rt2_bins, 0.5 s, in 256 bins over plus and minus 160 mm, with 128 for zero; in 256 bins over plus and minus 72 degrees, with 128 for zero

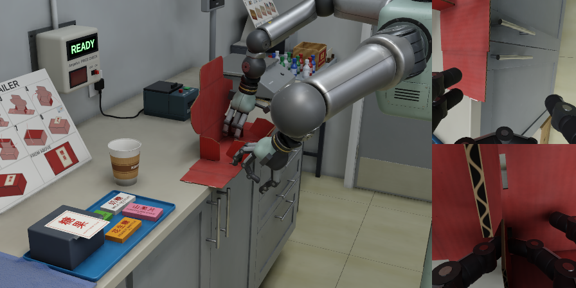R 595 -132 925, 21 1 -98, -4 100 0, 0, tips 0 -6 144, 23 53 146, 0 9 142, -23 37 147. L 411 204 944, 61 -18 -77, -79 -1 -62, 86, tips 0 53 145, 23 -51 147, 0 -51 147, -23 23 111. Base. Camera -88 1514 1598, 39 -84 -37, -90 -43 2

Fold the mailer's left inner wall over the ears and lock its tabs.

0 128 128 128 128 128 128 255 128 128 128 128 128 128 128 128 128 128 128 128 126 125 106 130 122 131 82 128 128 128 128 128 128 128 128 128 128 128 123 128 128 128
